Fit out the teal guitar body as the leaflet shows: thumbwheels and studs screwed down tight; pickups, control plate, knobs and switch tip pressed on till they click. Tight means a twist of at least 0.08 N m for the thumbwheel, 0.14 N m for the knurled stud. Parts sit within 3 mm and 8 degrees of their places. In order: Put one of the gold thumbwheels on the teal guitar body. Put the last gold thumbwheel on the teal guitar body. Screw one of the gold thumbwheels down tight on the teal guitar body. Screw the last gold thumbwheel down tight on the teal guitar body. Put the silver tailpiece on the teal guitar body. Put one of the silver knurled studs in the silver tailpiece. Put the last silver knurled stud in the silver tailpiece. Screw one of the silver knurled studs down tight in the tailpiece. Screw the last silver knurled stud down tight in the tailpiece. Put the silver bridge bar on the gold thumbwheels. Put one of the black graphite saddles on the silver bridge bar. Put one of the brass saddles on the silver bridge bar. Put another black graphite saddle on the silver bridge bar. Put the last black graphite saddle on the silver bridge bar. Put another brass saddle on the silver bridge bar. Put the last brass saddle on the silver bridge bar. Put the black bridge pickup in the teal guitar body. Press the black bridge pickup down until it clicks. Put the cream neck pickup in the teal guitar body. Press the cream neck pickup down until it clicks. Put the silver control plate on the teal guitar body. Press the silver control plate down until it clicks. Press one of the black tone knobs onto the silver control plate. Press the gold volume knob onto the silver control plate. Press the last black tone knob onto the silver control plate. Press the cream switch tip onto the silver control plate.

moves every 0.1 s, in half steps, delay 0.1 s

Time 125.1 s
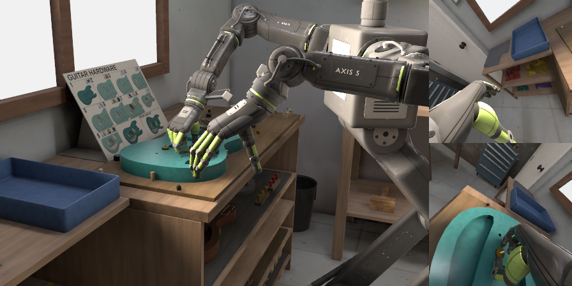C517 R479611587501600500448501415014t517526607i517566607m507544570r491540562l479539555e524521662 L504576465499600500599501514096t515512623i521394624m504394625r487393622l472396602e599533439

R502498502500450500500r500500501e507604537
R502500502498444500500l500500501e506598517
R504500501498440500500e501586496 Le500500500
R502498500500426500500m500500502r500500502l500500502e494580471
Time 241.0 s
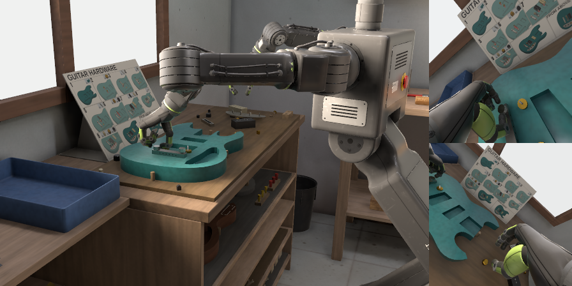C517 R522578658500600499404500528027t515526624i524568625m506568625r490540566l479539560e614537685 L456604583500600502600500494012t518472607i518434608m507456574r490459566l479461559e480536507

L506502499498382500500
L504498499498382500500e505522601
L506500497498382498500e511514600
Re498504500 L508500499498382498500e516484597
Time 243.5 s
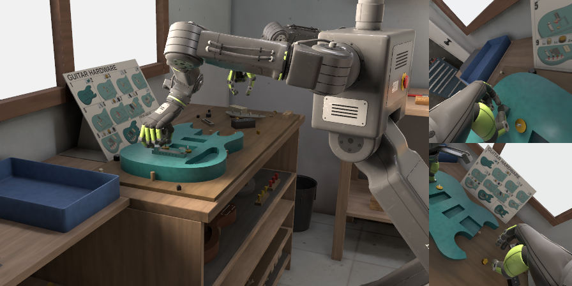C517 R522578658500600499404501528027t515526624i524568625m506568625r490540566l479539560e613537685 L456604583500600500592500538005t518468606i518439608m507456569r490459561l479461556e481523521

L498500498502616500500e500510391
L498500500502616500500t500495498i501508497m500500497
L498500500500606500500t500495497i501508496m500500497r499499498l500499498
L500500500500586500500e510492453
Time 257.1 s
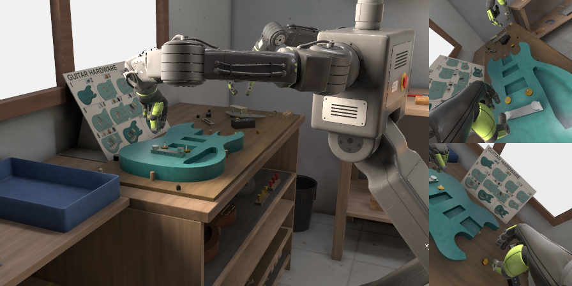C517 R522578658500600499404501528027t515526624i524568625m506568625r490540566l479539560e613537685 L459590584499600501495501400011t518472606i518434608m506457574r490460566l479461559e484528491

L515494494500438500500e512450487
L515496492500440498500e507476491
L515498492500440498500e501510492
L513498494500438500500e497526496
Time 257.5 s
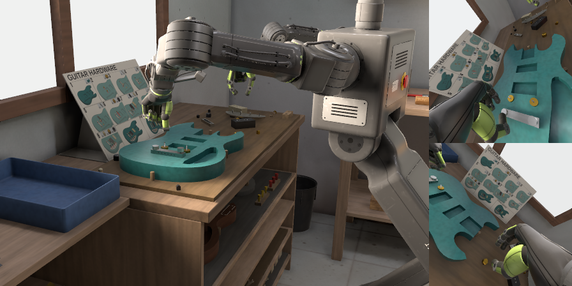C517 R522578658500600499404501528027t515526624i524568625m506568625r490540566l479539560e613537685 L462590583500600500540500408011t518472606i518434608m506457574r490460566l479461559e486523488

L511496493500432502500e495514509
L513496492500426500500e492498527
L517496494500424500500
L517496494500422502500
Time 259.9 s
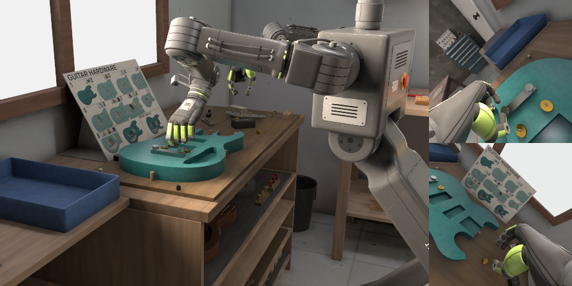C517 R522578658500600499404501528027t515526624i524568625m506568625r490540566l479539560e613537685 L475601576500600500555500583011t518472606i518434608m506457574r490460566l479461559e482524529

L502512498
L502506498
L500502498
L500500498
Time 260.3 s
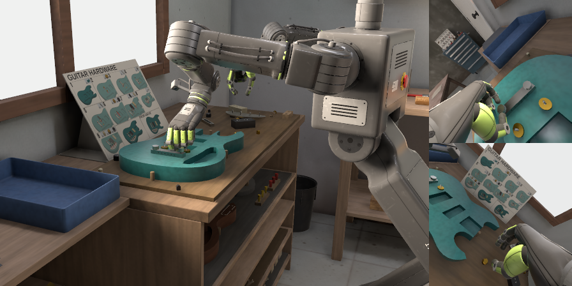C517 R522578658500600499404501528027t515526624i524568625m506568625r490540566l479539560e613537685 L475603577500600500555500583011t518472606i518434608m506457574r490460566l479461559e482525530

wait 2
Lt499495500i500505500
hold
Lt500496500i501505500
Lt500502500i501505500
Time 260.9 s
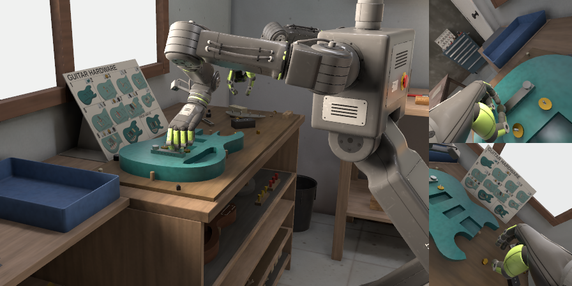C517 R522578658500600499404501528027t515526624i524568625m506568625r490540566l479539560e613537685 L475604577500600500555500583006t517469607i518438608m506457574r490460566l479461559e482525530

Lt500501499i500502499
Lt500497498i500505497m500500498r500500498l500500498
Lt501492496i501507495m500500497r500500497
Lm500500497l501500497
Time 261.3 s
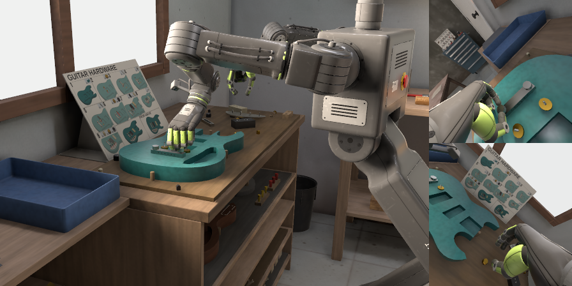C517 R522578658500600499404501528027t515526624i524568625m506568625r490540566l479539560e613537685 L475604576500600500555500583005t517469606i518440608m506457572r490460565l479461558e482525530

L500498498500512500500t501491496i502508496m500500497r500500497
L500498498500536500500t501492497m500500497r500500497l501499498
L498498498500566500500i502509496m500500497l500500498e499480474
L496498497500594500500i501509496m500500497r500500497l500500498
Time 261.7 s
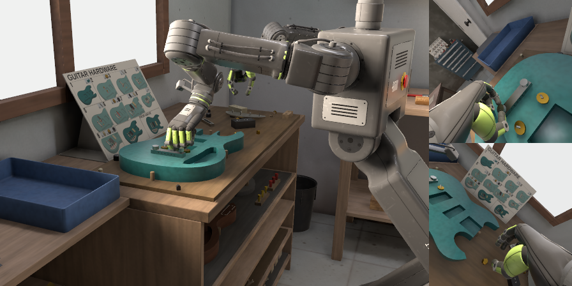C517 R522578658500600499404501528027t515526624i524568625m506568625r490540566l479539560e613537685 L475604576500600500575500566005t518468606i519439608m506457569r490460561l479460555e482523526

L496498499500610500500
L496500499500616498500m500500497r500500497l500499498e497498399
L498500500500616498500e502524379
L498500500502616500500
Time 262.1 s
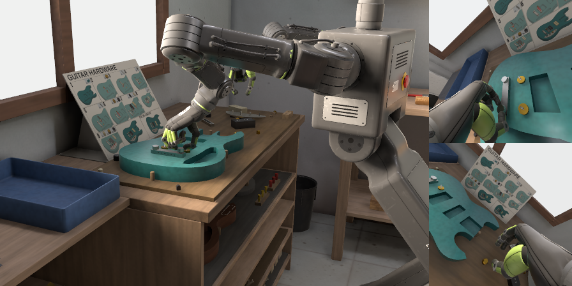C517 R522578658500600499404501528027t515526624i524568625m506568625r490540566l479539560e613537685 L474603576500600500599499487005t518468607i518439608m506456565r491460558l479459553e482523506

L498500500502612500500m500499498r500499499l500499498
L500500500500602500500
L502500500500592500500e519484450
L502500500502570500500t500492496m500499499r499499499
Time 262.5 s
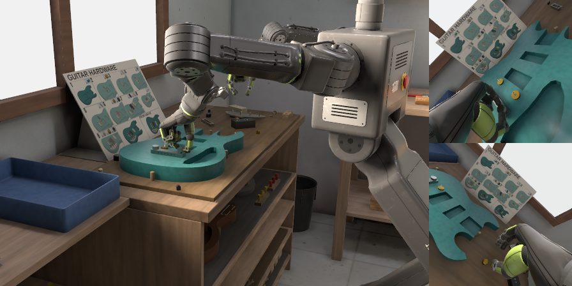C517 R522578658500600499404501528027t515526624i524568625m506568625r490540566l479539560e613537685 L474603577500600500562500422005t518468606i518439608m506456563r491459557l478459551e486522489

L502500500502550500500
L502500500500542500500
L502500500500540500500r500498499
L502498500500538500500e500476516
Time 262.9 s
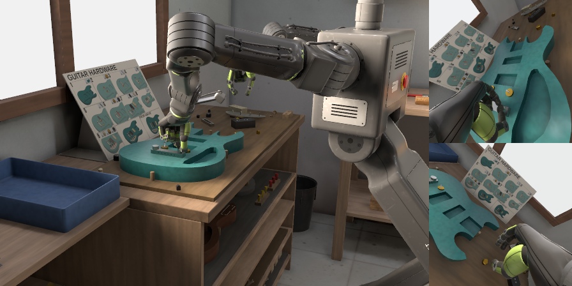C517 R522578658501600499404501528027t515526624i524568625m506568625r490540566l479539560e613537685 L473603577500600501531501405006t518468606i518439608m506455563r490458557l478458551e487517489

L500498500500538500500e497502504
L502500500500542500500e496536487
L502500500500544500500e494560483
L502500500500546500500e494566487
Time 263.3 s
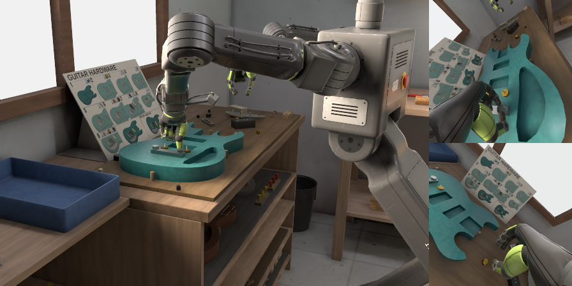C517 R522578658500600499404501528027t515526624i524568625m506568625r490540566l479539560e613537685 L474603577500600501502501400006t518468606i518439608m506455563r490457556l478458551e486523487

L502500500500546500500e495558493
L502500500500548500500e493552505
L504500501500566500500
L504500501500588500500
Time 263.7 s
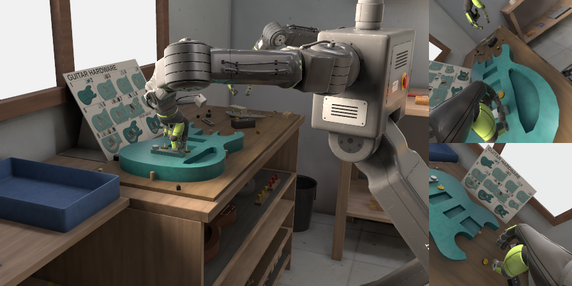C517 R522578658500600499404501528027t515526624i524568625m506568625r490540566l479539560e613537685 L474603578500600501463500407006t518468606i518439608m506455563r490457556l478458551e484534488

L504500501500604500500e480546572
L506500501500614500500
L506500499500618500500
L506500499500618500500e490504610
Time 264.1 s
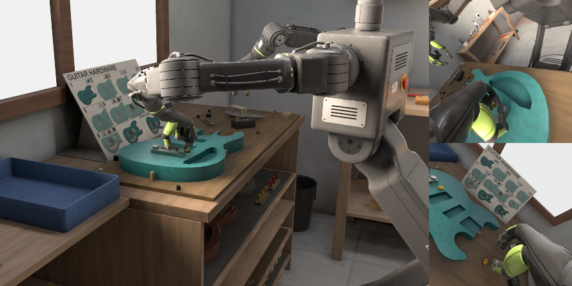C517 R521578658500600499404501528027t515526624i524568625m506568625r490540566l479539560e613538685 L474603578500600502407501463006t518468606i518439608m506455563r490457556l478458551e480541506

L504500499500602500500e495492598
L504500497498580502500
L504498497498550502500
hold
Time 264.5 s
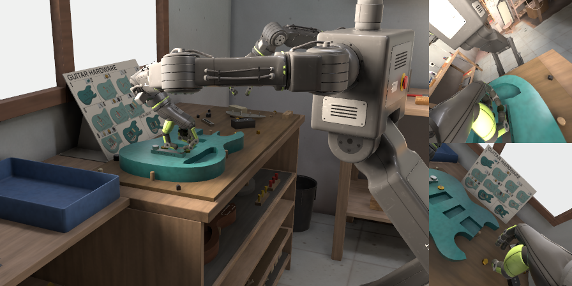C517 R522578658501600499404501528027t515526624i524568625m506568625r490540566l479539560e613538685 L475603578501600502402501521006t518468606i518439608m506455563r490457556l478458551e480540521

hold
hold
L502500498498498502500t500496498i501504498
L502500498498492502500t500501500i500499500
L502500498500474502500t500503500i500498500e498498486
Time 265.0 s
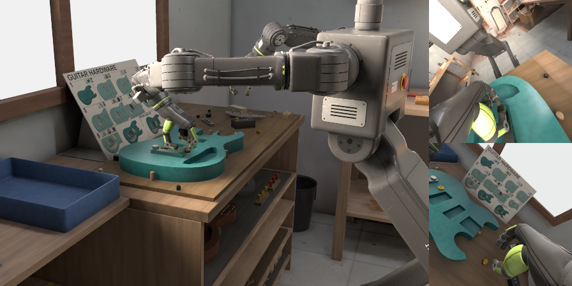C517 R522578658500600499404501528027t515526624i524568625m506568625r490540566l479539560e614537685 L475603578501600501402501522006t518468606i518439608m506455563r490457556l478458551e480540521

L502500498500450502500t500505501i499496500
L498498498500420502500e501494434
L497498496500396502500t500502500
L497498496500386502500i500498500m500500501
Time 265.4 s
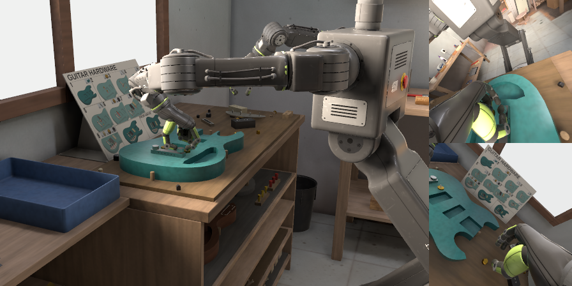C517 R522578658500600499404501528027t515526624i524568625m506568625r490540566l479539560e614536685 L474603578500600501403500477013t518473607i517436608m506455563r490457556l478458551e480539508

L499500496500384500500t500499499m500501505r500501502l501502503e518490397
L498496498502390500500t499499500m500501506r500502506l500502505
L498496498502400500500m500500506r500501504l500501504
L500496500502414500500m500500506r500503504l500501502e518468452
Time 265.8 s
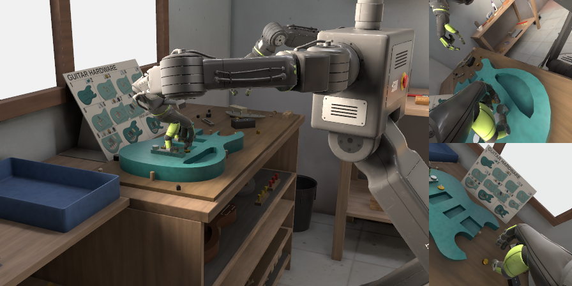C517 R522578658501600499404501528027t515526624i524568625m506568625r490540566l479539560e614537685 L474604578500600500451500413012t518472607i517434608m506456568r490459560l478460554e484537488

L500498498502430500500m500501505r500502504l500500502
L500496498500440502500m500501504e508466485
L502498498500444500500
L502496498500444500500r500499501l501500502e505488491
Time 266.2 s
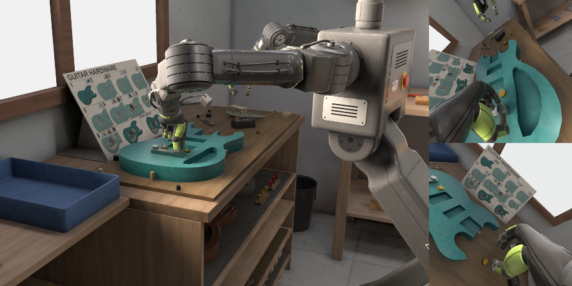C517 R522578658501600499404501528027t515526624i524568625m506568625r490540566l479539560e613537685 L473604577499600500500500400012t517472607i518434608m506457574r490461564l478461557e486529484

L504498499500444500500r500499501e503512490
L502498498500442500500r500499501e504536486
Re498500502 L500498498500440500500r500500501l500500502
L501500496500434502500r500500501e493530509
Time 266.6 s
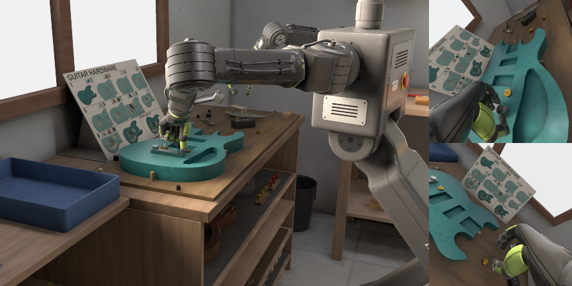C517 R522578658501600499404501528027t515526624i524568625m506568625r490540566l479539560e613538685 L474604577500600500541500409012t517472607i518434608m506457574r490460565l479461558e487534482

L500492502502422502500
L500500500500410500500
L502500500500398500500e473516579
Re500506500 L504498499500390502500
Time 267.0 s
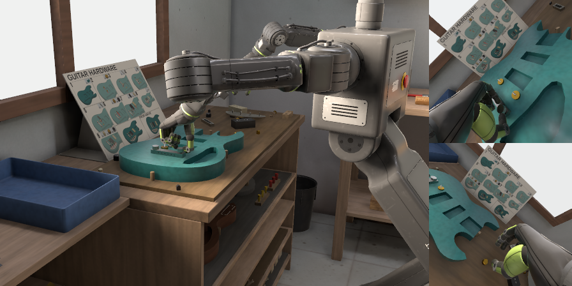C517 R522578658500600499404501528027t515526624i524568625m506568625r490540566l479539560e613536685 L473604577500600501586500449012t517472607i518434608m506457574r490460566l479461560e483539491

L504498499498384502500e476516610
L504500499498382500500e483518611
L506500499498382500500e491488614
L506500499496384497500e498458611
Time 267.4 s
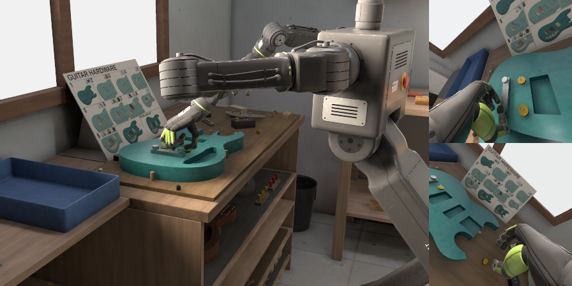C517 R522578658501600499404501528027t515526624i524568625m506568625r490540566l479539560e613537685 L474604577500600502595500531012t517472607i518434608m506457574r490460566l479461560e480540514

Re500500500 L504496499496404499500e505448587
L504496499498428500500e507456557
L502498498500458500500
hold
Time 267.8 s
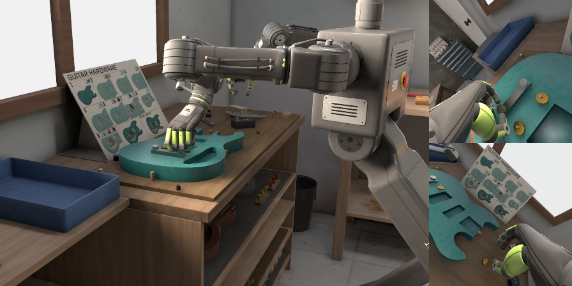C517 R522578658501600499404501528027t515526624i524568625m506568625r490540566l479539560e613538685 L475604577499600501557500582012t517472607i518434608m506457574r490460566l479461560e481532527

hold
hold
Lt500496500i500504500
Lt500495500i500506500
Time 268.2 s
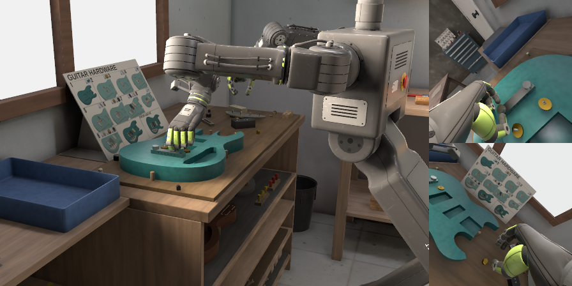C517 R522578658500600499404501528027t515526624i524568625m506568625r490540566l479539560e613538685 L475604577500600500555500583011t517472607i518434608m506457574r490460566l479461560e481532527

hold
Li501506499
Lt500500499i500503498l500500499
Lt500497497i501506496m500500497r500500497l500500498
L502498498500502500500t501493496i502508495l501500497
